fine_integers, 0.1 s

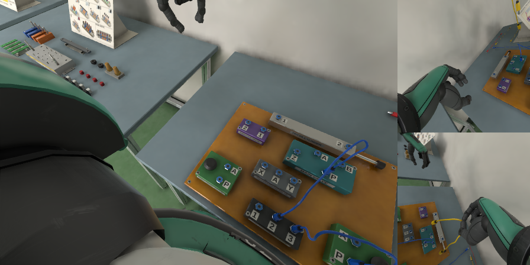R 448 -93 1316, 2 1 -100, 74 68 2, 0, tips 18 39 107, 19 53 108, 7 44 64, -10 42 57, -22 41 52. L 430 312 1135, 12 -28 -95, -81 52 -25, 31, tips 15 -24 124, 24 -70 125, 6 -70 125, -10 -40 66, -21 -39 60. Base. Head 35 52. Camera 100 43 1315, 43 35 -83, 57 -82 -5
44771,-9283,131565,12538,28598,288,0,1770,3865,10728,1887,5292,10825,663,4445,6419,-1018,4235,5705,-2189,4117,5174,42973,31212,113455,14456,-27166,4762,3111,1500,-2394,12397,2357,-7004,12541,639,-7006,12522,-985,-4018,6593,-2148,-3923,5966,0,0,0,6126,9091

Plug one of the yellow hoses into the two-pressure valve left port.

42221,-5424,133932,11846,29057,438,0,1775,4288,10502,1987,4992,10625,662,4410,6614,-1018,4135,5905,-2085,4099,5285,42973,31217,113491,14459,-27167,4770,3131,1515,-2389,12395,2355,-7009,12539,638,-7053,12521,-991,-4019,6600,-2125,-3924,5975,-1,4,0,6102,9071
